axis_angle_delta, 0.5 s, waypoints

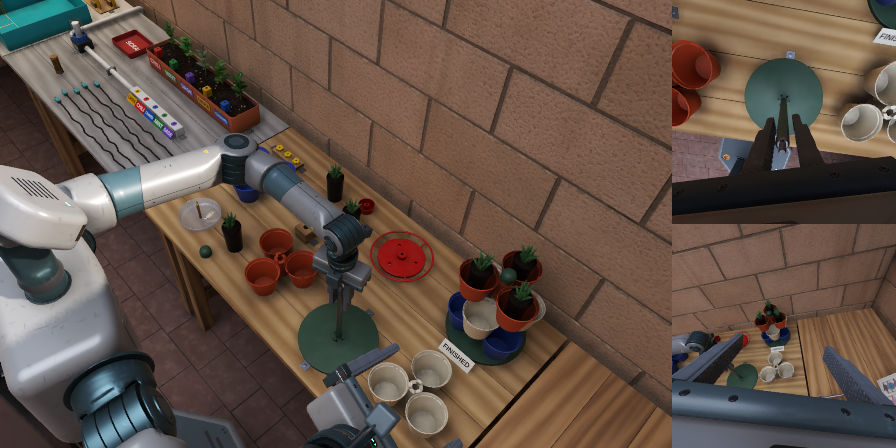R 409 -473 659, 80 18 -57, 1 -96 -29, 128. L 580 -54 190, 0 0 -100, 45 -90 0, 27. Base. Camera 152 -647 1340, 37 53 -76, 84 -55 2

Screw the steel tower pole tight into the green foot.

right position: 0.0 0.0 0.0; rotation: -0.73 -0.69 -0.03 0.1
left position: 0.1 0.0 0.0; rotation: 0.00 0.00 1.00 46.2; gripper: 0.0
base: 0.0 0.0 0.0
